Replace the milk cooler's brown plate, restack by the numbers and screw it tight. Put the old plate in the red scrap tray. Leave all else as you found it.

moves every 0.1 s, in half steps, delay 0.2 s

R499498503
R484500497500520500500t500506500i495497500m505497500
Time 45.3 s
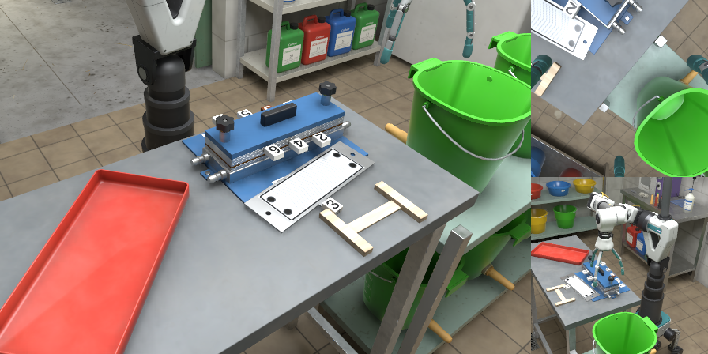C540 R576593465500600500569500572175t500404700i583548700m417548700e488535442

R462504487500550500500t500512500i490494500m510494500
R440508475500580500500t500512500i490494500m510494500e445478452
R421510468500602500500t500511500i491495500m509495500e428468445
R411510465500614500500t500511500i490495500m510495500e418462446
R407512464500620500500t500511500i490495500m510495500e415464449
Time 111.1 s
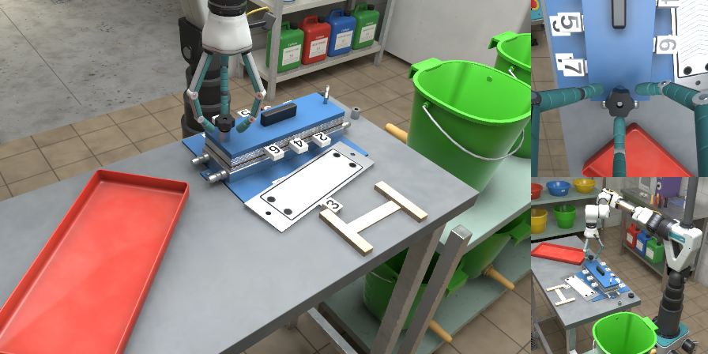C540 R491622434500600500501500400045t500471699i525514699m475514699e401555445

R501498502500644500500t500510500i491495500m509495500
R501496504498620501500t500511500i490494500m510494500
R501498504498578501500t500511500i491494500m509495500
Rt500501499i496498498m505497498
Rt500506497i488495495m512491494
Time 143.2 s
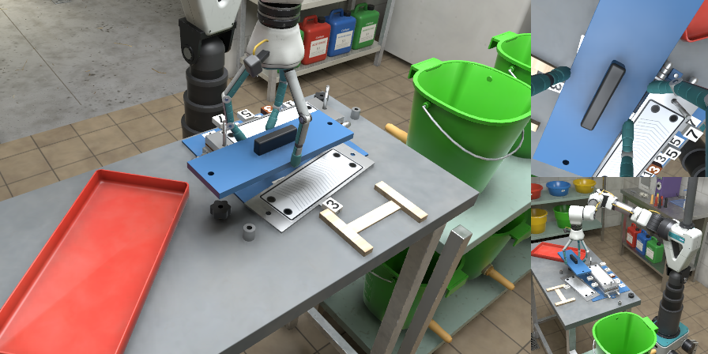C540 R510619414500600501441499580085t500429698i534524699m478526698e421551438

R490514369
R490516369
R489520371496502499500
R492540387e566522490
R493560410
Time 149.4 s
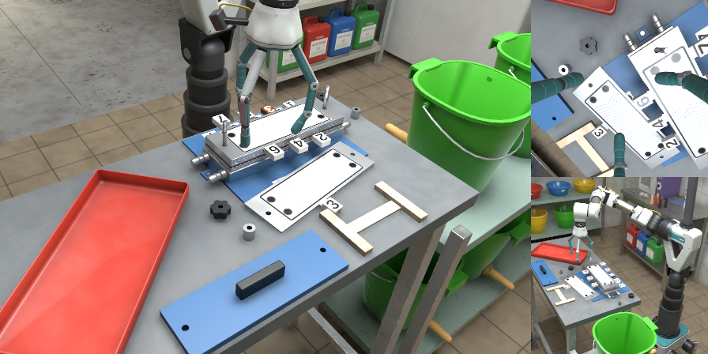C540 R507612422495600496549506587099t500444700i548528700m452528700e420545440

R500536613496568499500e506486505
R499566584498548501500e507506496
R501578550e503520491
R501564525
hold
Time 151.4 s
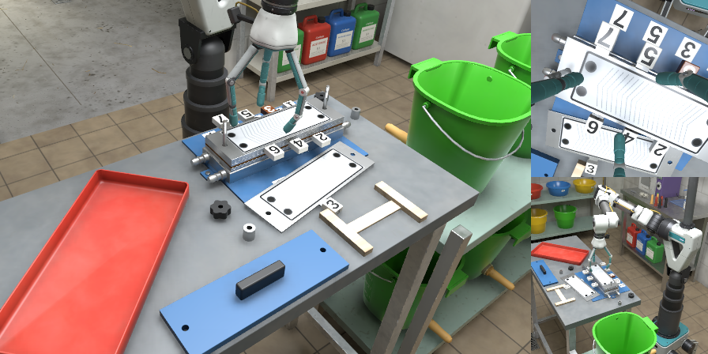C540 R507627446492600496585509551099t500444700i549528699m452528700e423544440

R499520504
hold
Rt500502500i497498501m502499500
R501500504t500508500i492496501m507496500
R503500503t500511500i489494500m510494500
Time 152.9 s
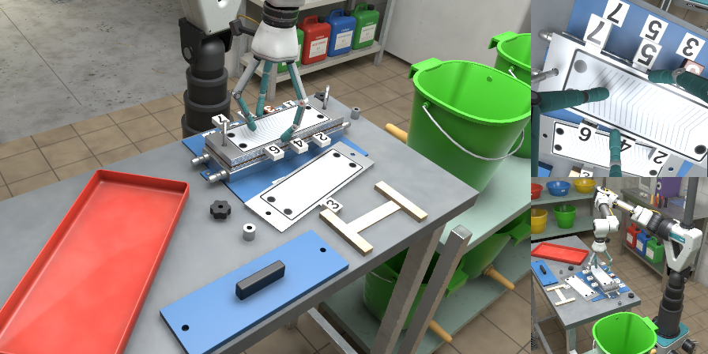C540 R509632447493600496586508551064t500483694i546518699m454518699e424546439

R499500503501500497500
R501500502
R501500504
R501500504501500497500m538489492
R501500504
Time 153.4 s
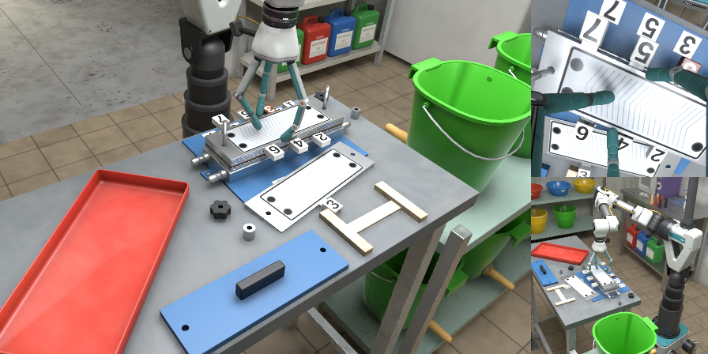C540 R510632448495600497586506551060t500486693i547515699m455515699e423547439

R501500504501500497500
R501500504501500497500
R502500506503500495500
R499500503508500487500i462492493
R496498501512500479500e435530508
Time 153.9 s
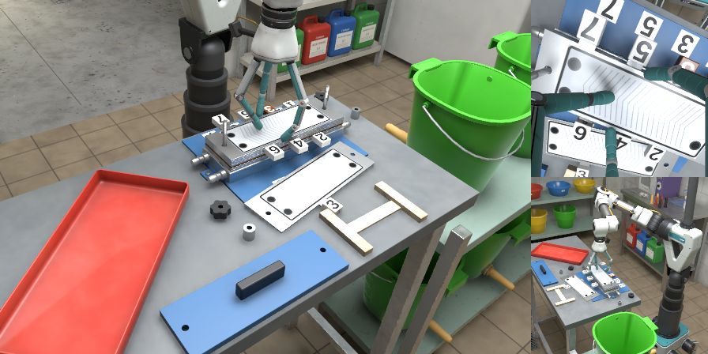C540 R510632448497600498586504551060t500486693i546513699m454512699e422547439

R494498500512500479500
hold
hold
hold
hold
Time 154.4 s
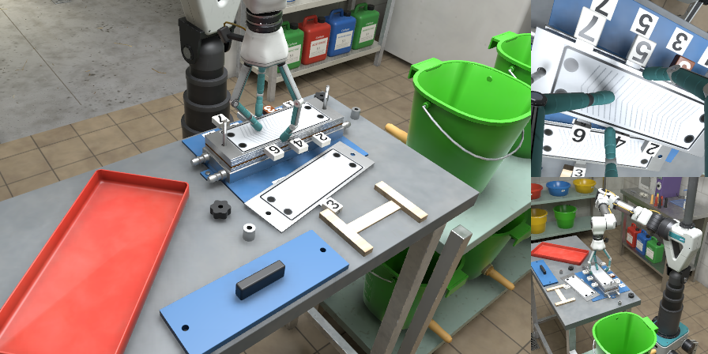C540 R510632448508600504586491551059t500486693i546512699m454511699e414552440

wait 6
R501496502
R501494502500498500500
R501490504
R501486504
R501484504
R501484502
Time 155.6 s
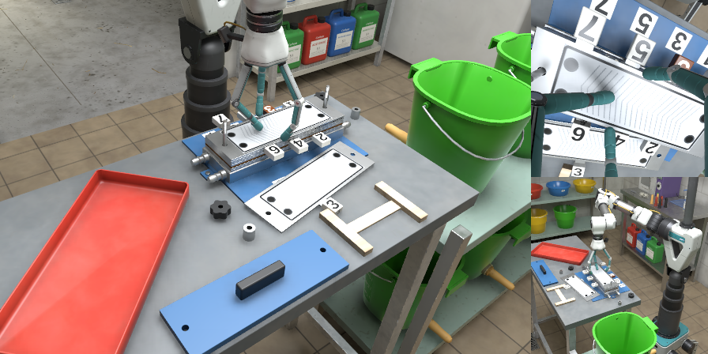C540 R510632448508600505585491551059t500486693i546512699m454511699e413551440

R501488502
hold
hold
hold
hold
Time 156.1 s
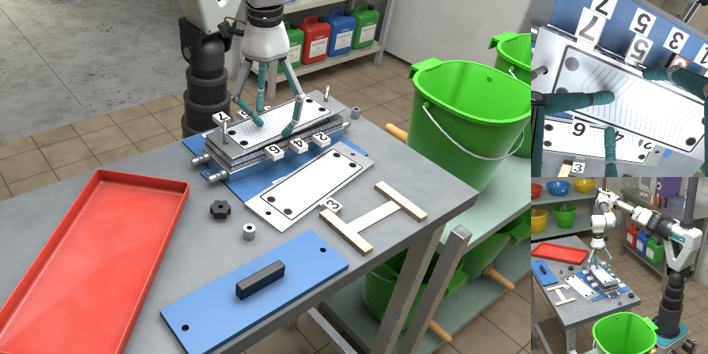C540 R510630448508600505585491552059t500486693i546512699m454511699e413551440

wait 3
R499494504499500503500
R500492506497500505500
R502486506
R501480504497500503500
R501468502
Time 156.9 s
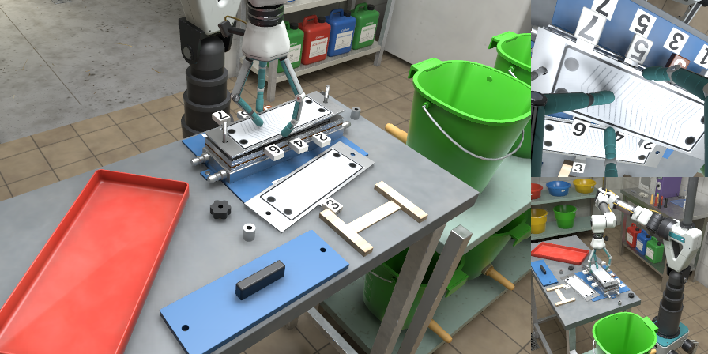C540 R510629448507600504585492552059t500486693i546512699m454511699e414550440

R499458503
R501448504
R501446504
R501446504
R499448503e494482508
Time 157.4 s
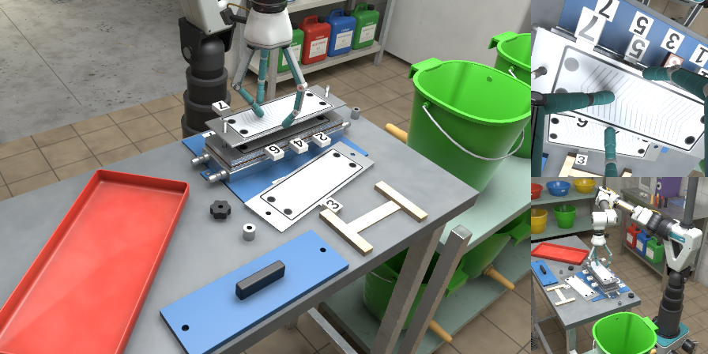C540 R510623448505600503585494552059t500486693i546512699m454511699e415548441

R499462503
R499476504
hold
hold
hold
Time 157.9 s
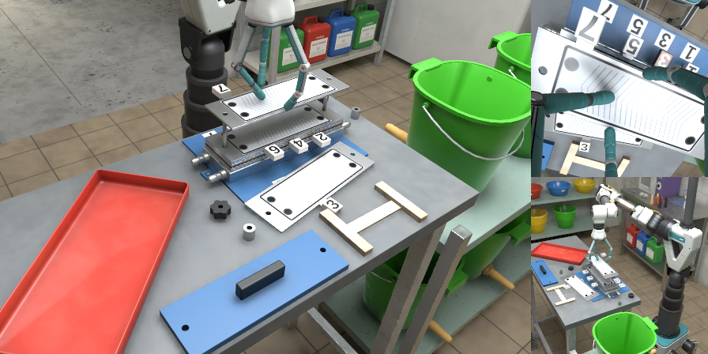C540 R510615448505600503585494552059t500486693i546512699m454511699e415544442

hold
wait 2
R503496503500498500500
R517488501500490500500
R539480498500480500500
R574482496498462501500
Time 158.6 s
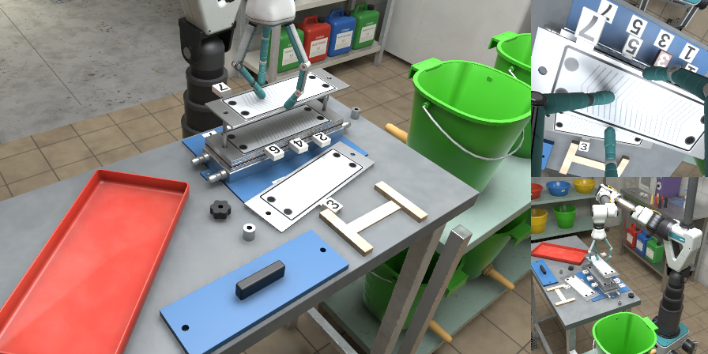C540 R510615448505600503585494552059t500486693i546512699m454511699e415544442

R605488492498444501500
R627496492498432501500e627476490
R635500489498428501500e637482495
R637500491498426501500e639490501
R637500491498426501500e638502505
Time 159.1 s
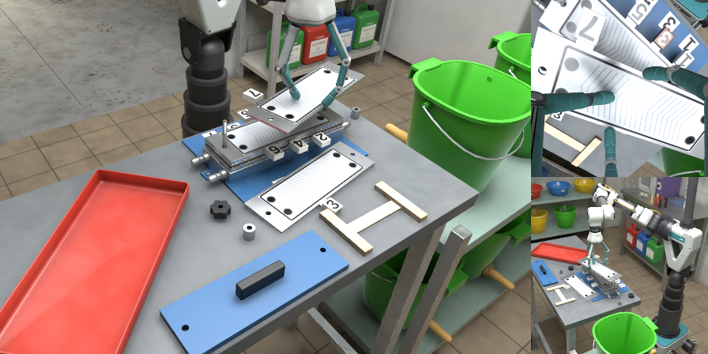C540 R528613446503600504564495577059t500486693i546512699m454511699e431539440

R637500491497426499500e638508511
R637500489499426498500
R635500489499426498500
R635502489500426500500
R636508491500422500500e646536544
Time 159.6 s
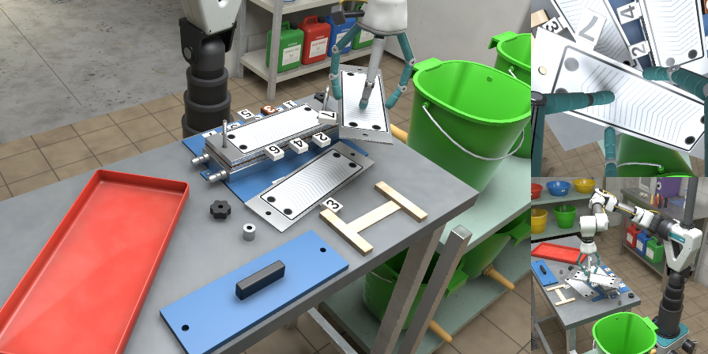C540 R556613443500600504516496599059t500486693i546512699m454511699e461538441

R634516492500420500500e649546554
R623536493502422499500e638556559
R609562493502430499500e629564562
R584588495501452497500e601570548
R560606496
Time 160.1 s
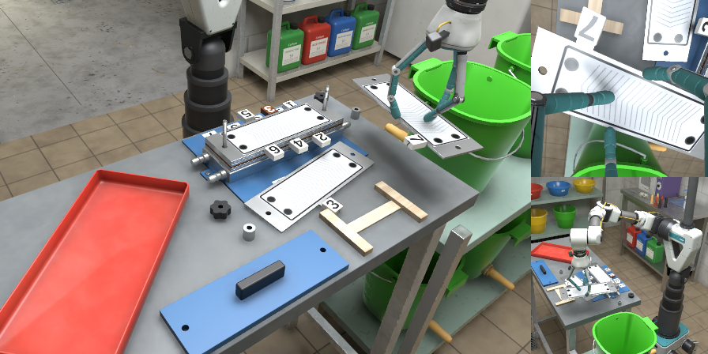C540 R583617440497600505463494593059t500486693i546512699m454511699e492546450

R533602498
R515584500497498499500
R504552501
hold
hold
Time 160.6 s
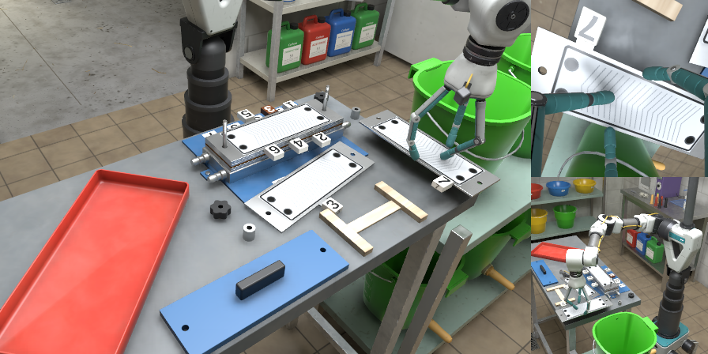C540 R593637439496600505448494585059t500486693i546512699m454511699e505559456

hold
hold
hold
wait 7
R499514504
R499530504
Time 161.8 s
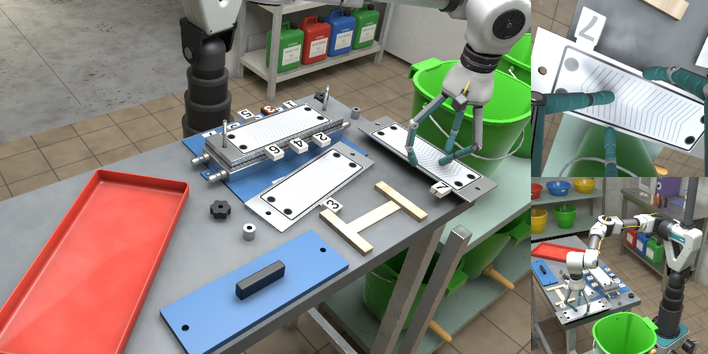C540 R593639439496600505448494585059t500486693i546512699m454511699e506561456

R497538503
R499530503
R497514503494500495500e493502492
R498504507489500493500t500499500i464490493m536490493e481490487
R497498505487500492500t500490503i473495496m528495496
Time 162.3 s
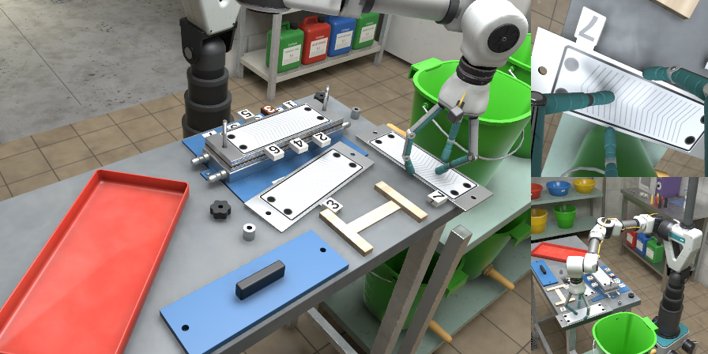C540 R593645439496600505448494585059t500486693i546512699m454511699e506564455

R500496500487500492500t500472506i490505500m510505500
R505496494487500492500t500461506i503514501m497514501
R506496494487500492500t500469503i505515501m495515501
R506496494490500495500i506512500m495516500
R505496494i503511500m496512500
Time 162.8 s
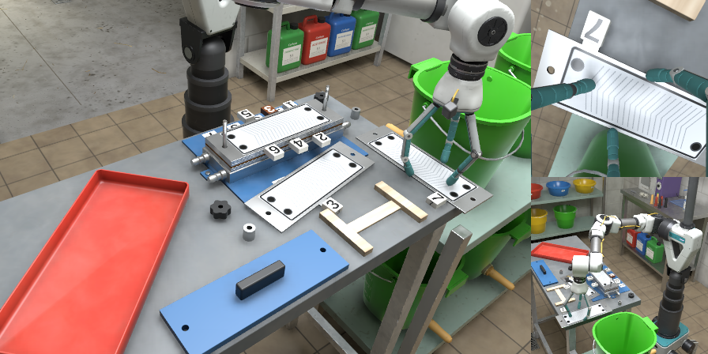C540 R594645438502600496448505586085t500453700i546519700m454519699e501561453

Ri500506500m500504500
R502496499i498501500m501498500
Ri498497500
hold
Rm501499500
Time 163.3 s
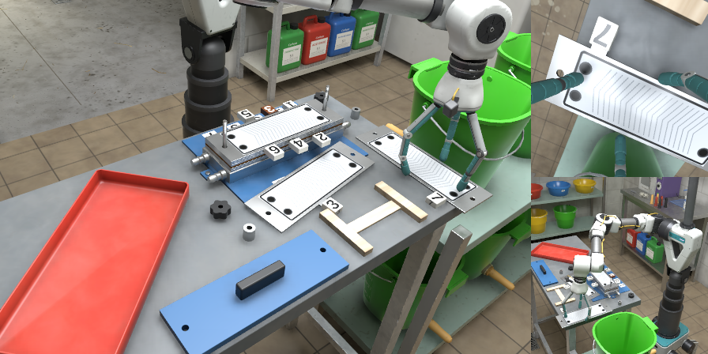C540 R595645436504600492448509585102t500444700i550531700m450530700e501561452

hold
R497480503
R493452504
R470430505500512500500e474460489
R436428510500532500500e445450473
R404440513502552499500e416446459
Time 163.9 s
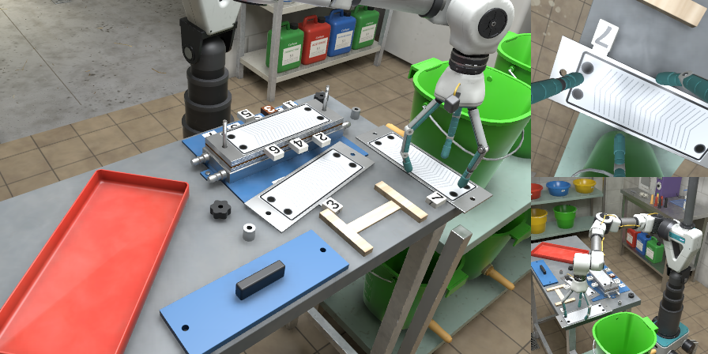C540 R595641436504600492449509585100t500444700i549529700m451528699e500560452

R381454516504564499500
R371464517504568501500
R369470516503568501500e390460463
R369470518503568503500
R369470518503568501500
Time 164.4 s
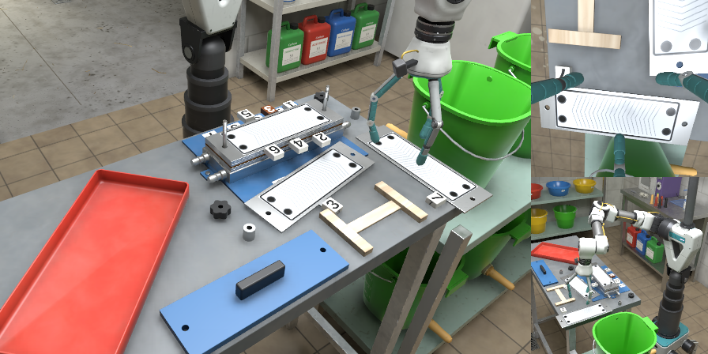C540 R574630439502600492484508598100t500444700i549529700m451528699e483549444

R367470518503568501500
R367472518501568502500e388476485
R369472518501568504500e388478491
R369472518501568504500e390480497
R369472518501568504500
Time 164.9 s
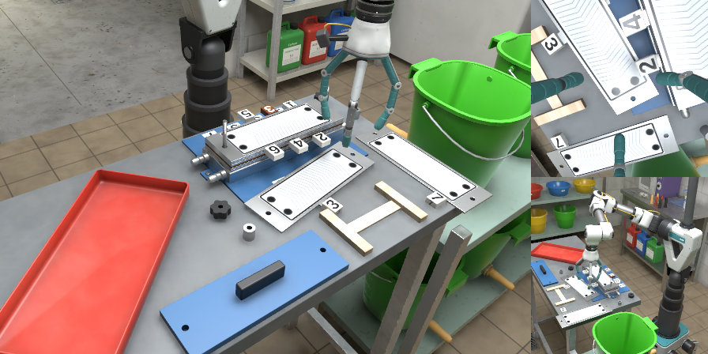C540 R547625442499600493531507595100t500444700i549529700m451528699e459542439

R369470518499568503500
R371474517499568503500
R373482517497570503500
R395502514499558503500
R430528511499536504500e440522502
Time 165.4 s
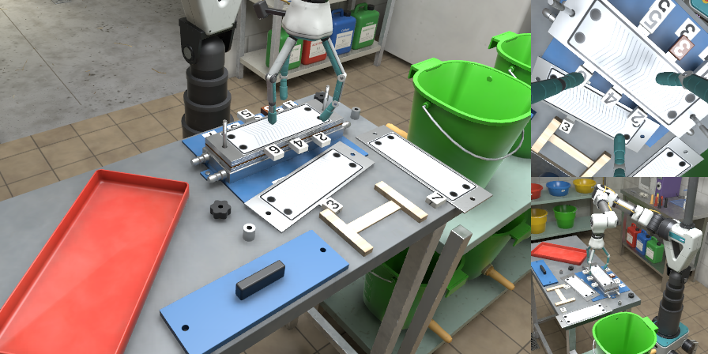C540 R519620445495600494572507569100t500444700i549529700m451528699e435540439

R467538508
hold
R499512504
R499502504500500500500
hold
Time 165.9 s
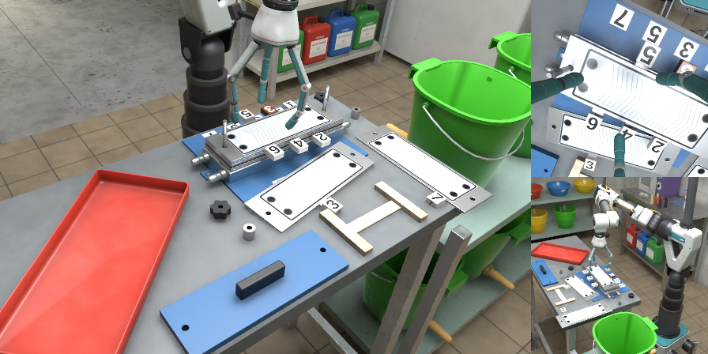C540 R508624447492600495585509553100t500444700i549529700m451528699e423543440

hold
R498514501
R496528501
R496534499
R498530501
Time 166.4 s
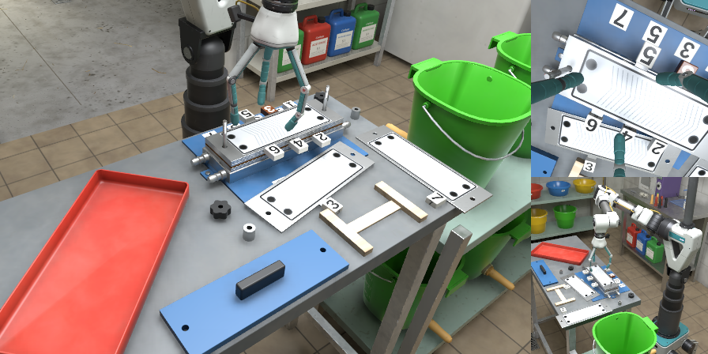C540 R508626447492600495585509553100t500444700i549529700m451528699e423544440

R499524503
R499520504
hold
Rt500502500i498498500m502499500
R501500504t500508500i493496500m507496500
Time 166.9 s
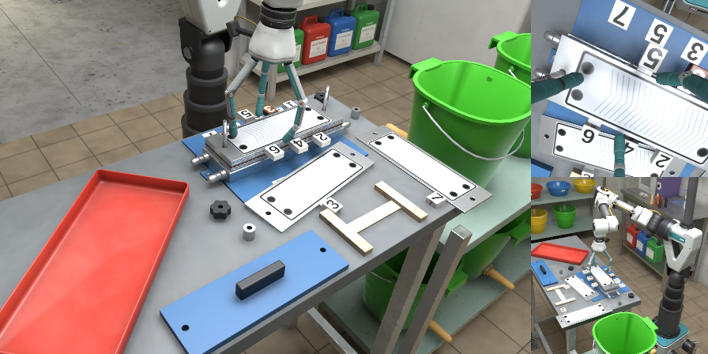C540 R507632446492600496585509553100t500444700i549529700m451528699e423547439

R503500503t500512500i490494500m510494500
R504500505t500512500i490494500m510494500
R504500505t500512500i500501500m501500500
R504500505500502500500t500512500
Rt500502500i495499500m505499500
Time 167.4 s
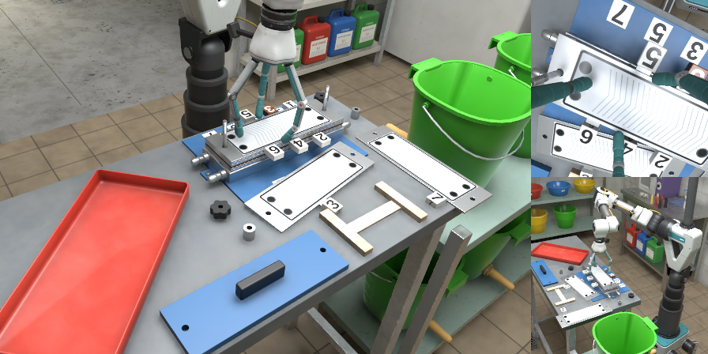C540 R508632447492600495585509553085t500457700i546524700m454524699e423547439

R504500505t500506498i484493499m516493499
R504500507499500498500t500513496i472486496m527486496
R504500507t500521494i464482493m535482493
R504500505501500497500t500515496m536484493
Rt500506498m536487493
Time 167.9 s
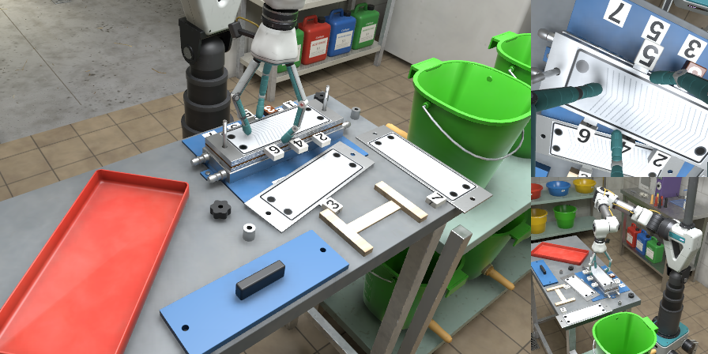C540 R509632447493600496585508552072t500473697i546521700m454520699e424547439

R501500502
R501500504
R501500504501500497500
R501500504i464490493
R501500504501500497500
R501500504501500497500
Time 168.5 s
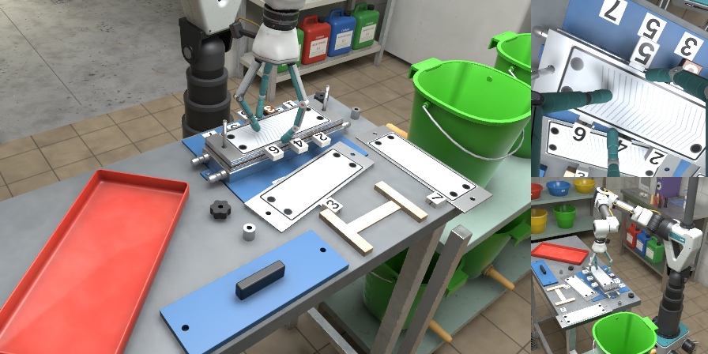C540 R510633448495600497585506552062t500483694i546515699m454515699e423547438

R504500505
R504500505501500497500
R504500505503500495500
R499500503508500487500
R496498501514500479500e433532508
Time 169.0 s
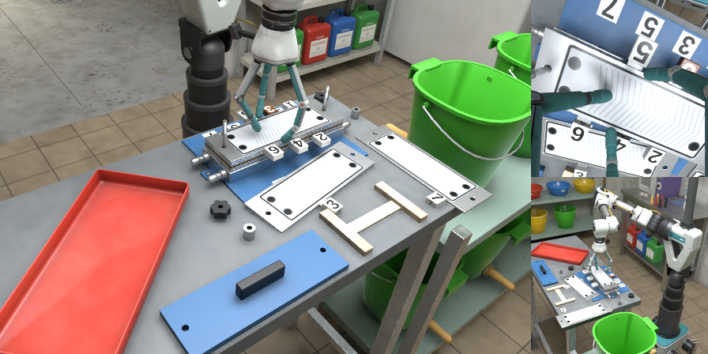C540 R510633448497600498585504552062t500483694i546513699m454513699e423548438

R494498500512500479500
hold
hold
hold
hold
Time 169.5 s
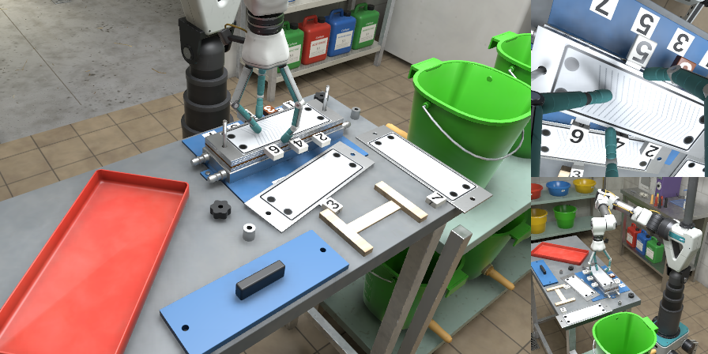C540 R510633448507600504585491552061t500483694i546512699m454512699e414552440

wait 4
R501496502
R501494502
R501490502500498500500
R501488502
R501484502
R499484503
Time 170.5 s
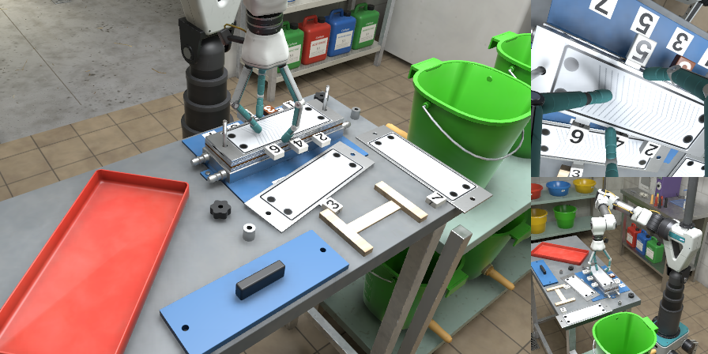C540 R510633448508600505585491552061t500483694i546512699m454512699e414552440

R499486503
hold
hold
hold
hold
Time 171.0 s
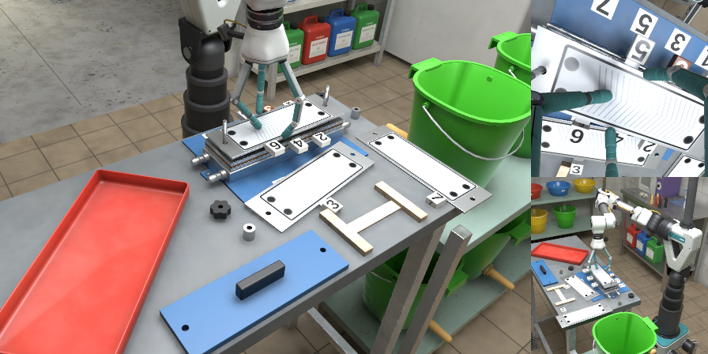C540 R510631448508600505584491553061t500483694i546512699m454512699e414552440

R501496504
hold
hold
R501496504498500501500
R501494504497500503500
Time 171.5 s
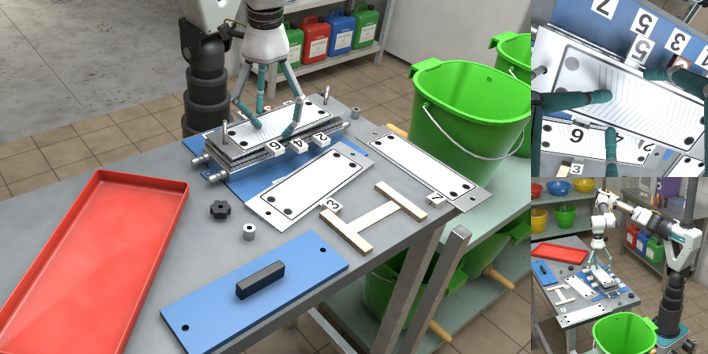C540 R510631448508600505584491553061t500483694i546512699m454512699e414552440

R501488504495500506500
R501482504
R501470504
R499460504
R499450504
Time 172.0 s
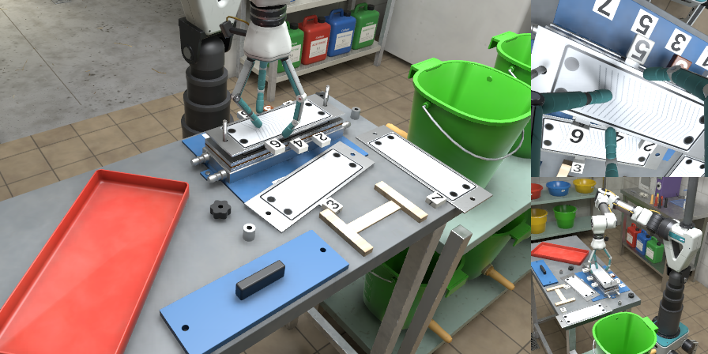C540 R510630448505600503585494553061t500483694i546512699m454512699e415550440

R499444504e494480508
R501442504
R499442503
R499454503
R499470503
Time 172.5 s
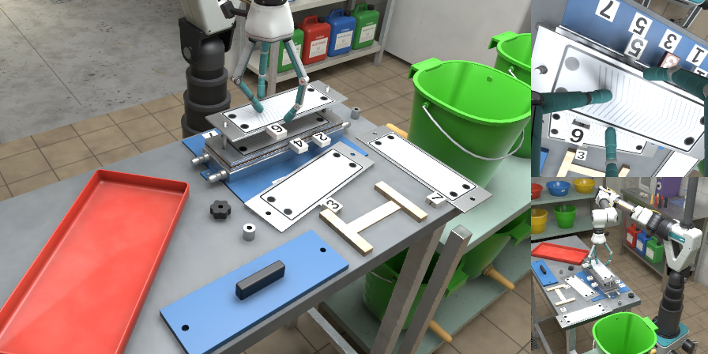C540 R510621448505600503585494553061t500483694i546512699m454512699e415547441

hold
hold
R501496504
hold
hold
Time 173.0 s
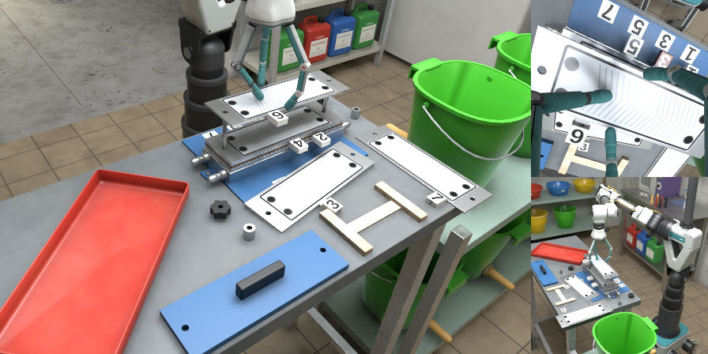C540 R510615448505600503585494553061t500483694i546512699m454512699e415545442

hold
hold
R503494503
R517488501500492500500
R537480499500480500500
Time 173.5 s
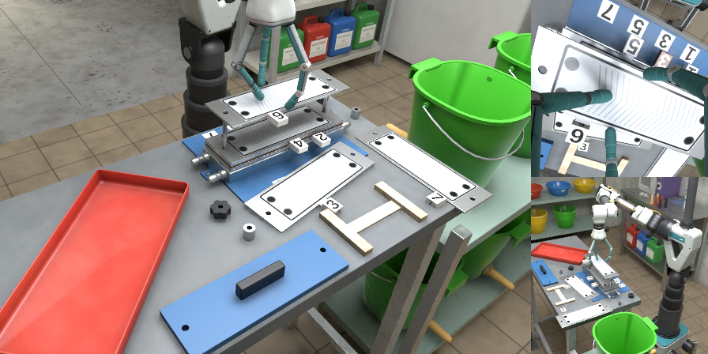C540 R510615448505600503585494553061t500483694i546512699m454512699e415545442

R572482496498462501500
R603490493498444501500e606472490
R625498492498434501500e625476490
R635502489498428501500e634484494
R635502489498428501500e638494499
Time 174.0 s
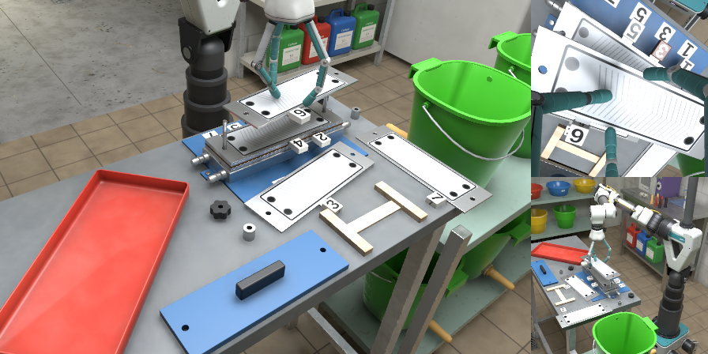C540 R520613447504600503574495567061t500483694i546512699m454512699e426541440

R635502489500428500500e635504504
R635502489500428500500e635512510
R635502489500428500500e638516518
R636502491500426500500
R634502492502426499500
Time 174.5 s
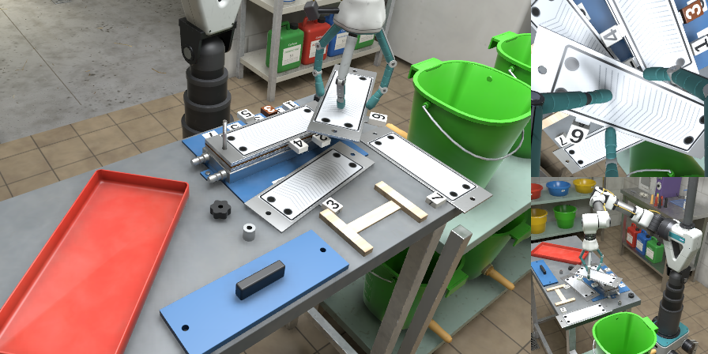C540 R547614444500600505532496595061t500483694i546512699m454512699e455539440

R634506492501426497500
R633512490501424497500e642544552
R625530490501422497500
R615552491502426499500
R591582495502446499500
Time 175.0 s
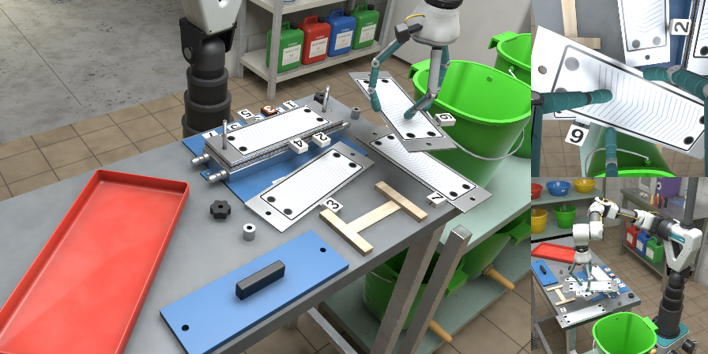C540 R575615441497600506480494598061t500483694i546512699m454512699e485545447

R564600497e580572542
R535598499e542560520
R515580500e519544507
R504550501
hold
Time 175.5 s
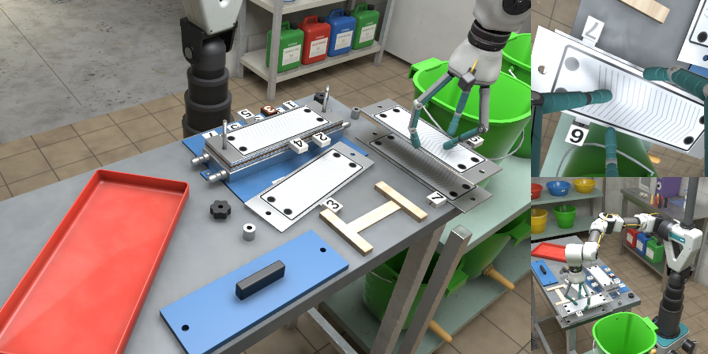C540 R593632439495600506448492585061t500483694i546512699m454512699e506558457

hold
hold
hold
hold
hold
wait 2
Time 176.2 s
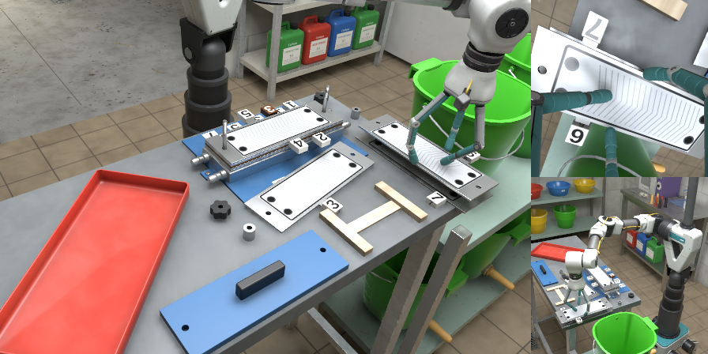C540 R594638439496600506448493585061t500483694i546512699m454512699e506561457

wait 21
R499514503
R499530503
R499538503
R499530504
R498516507492500496500
